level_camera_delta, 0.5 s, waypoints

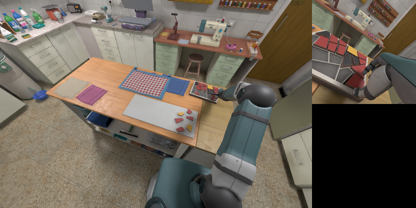R 507 723 614, -1 98 19, 57 -15 81, 27, tips 15 18 125, 15 76 126, 7 43 74. Base. Head 19 53. Camera 772, 0 80 60, 100 0 0

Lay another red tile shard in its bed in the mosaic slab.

R500479500500499500499t500500500i500500500m500500500 B500500500
